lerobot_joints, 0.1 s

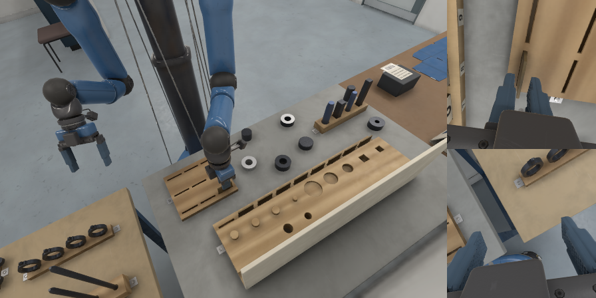R joints 11 -12 142 6 -100 -9, 416 -261 205, 50 0 -87, 0 -100 0, 94. L joints -11 10 97 0 -107 -59, 488 133 70, 0 -1 -100, -94 -34 0, 18. Torso joints 781. Base. Camera 886 148 760, -62 0 -79, 15 98 -11
{"right_j1.pos": 11.5, "right_j2.pos": -11.9, "right_j3.pos": 141.8, "right_j4.pos": 5.8, "right_j5.pos": -100.4, "right_j6.pos": -8.9, "right_grip.pos": 100, "left_j1.pos": -11.3, "left_j2.pos": 10.3, "left_j3.pos": 96.8, "left_j4.pos": 0.4, "left_j5.pos": -107.0, "left_j6.pos": -58.6, "left_grip.pos": 19, "t1.pos": 781.4, "forward.pos": 0.0, "left.pos": 0.0, "turn_left.pos": 0.0}

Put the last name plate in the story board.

{"right_j1.pos": 11.4, "right_j2.pos": -11.9, "right_j3.pos": 141.8, "right_j4.pos": 5.8, "right_j5.pos": -100.4, "right_j6.pos": -8.8, "right_grip.pos": 100, "left_j1.pos": -11.5, "left_j2.pos": 10.1, "left_j3.pos": 94.6, "left_j4.pos": 0.1, "left_j5.pos": -104.8, "left_j6.pos": -58.9, "left_grip.pos": 10, "t1.pos": 781.4, "forward.pos": 0.1, "left.pos": -0.1, "turn_left.pos": 0.0}
